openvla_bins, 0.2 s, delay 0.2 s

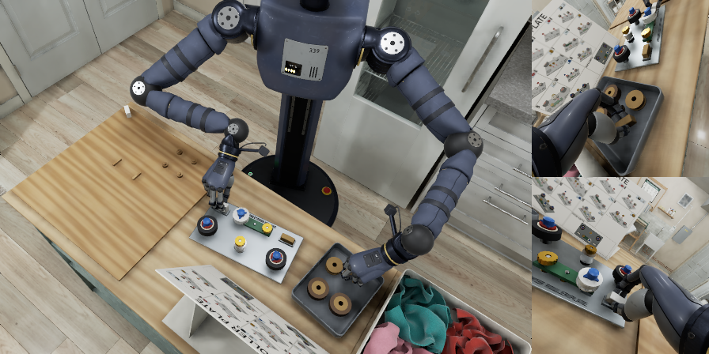R -131 80 1198, -7 80 59, -44 51 -74, 11, tips 15 33 124, 23 59 125, 6 59 125, -10 43 56, -22 42 51. L 243 263 1096, -5 57 82, 98 -15 16, 11, tips 15 -33 124, 24 -59 125, 6 -58 125, -10 -43 56, -22 -42 51. Base. Camera 1075, 5 -57 -82

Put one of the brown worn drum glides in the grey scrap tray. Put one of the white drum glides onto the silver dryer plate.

129 128 129 135 116 137 0 128 128 128 128 128 128 128 128 128 128 128 128 128 128 128 128 129 130 128 128 128 0 128 128 128 128 128 128 128 128 128 128 128 128 128 128 128 128 128 128
